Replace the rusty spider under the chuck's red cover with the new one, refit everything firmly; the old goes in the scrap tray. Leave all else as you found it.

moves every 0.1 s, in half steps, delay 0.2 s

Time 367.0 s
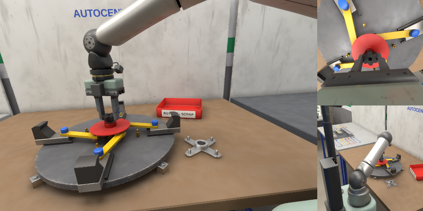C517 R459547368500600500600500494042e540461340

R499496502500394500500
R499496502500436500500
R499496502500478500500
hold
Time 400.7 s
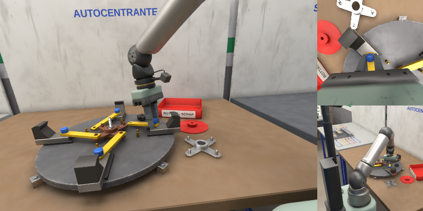C517 R495556372514598490444500417022e548448334

hold
hold
hold
R500496500
R500470500
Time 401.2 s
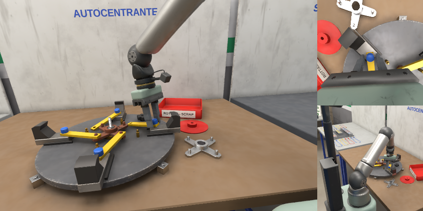C517 R495556372514598490444500417034e548448334

R496444495500504500500
R474450470503526502500
R451474442504550505500
R438490425506562506500e480476464
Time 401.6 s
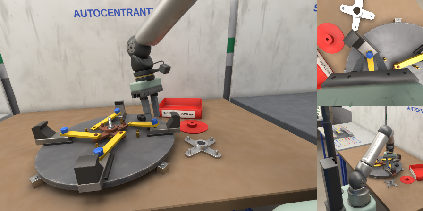C517 R493547369513599490437500423034e548443330

R436498421509568505500
R432504419509572505500
R429504420510572503500
R433504422511570502500
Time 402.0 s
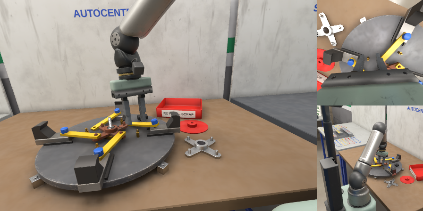C517 R479547352503600491407500464034e542438320

R436504421511568502500
R444508433509560501500
R458512449507546500500
R479508473504526500500
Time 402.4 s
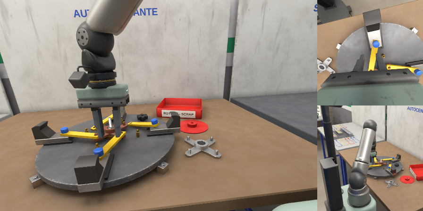C517 R465548335500600498401500514034e532436307

R494502491
hold
hold
R500524500
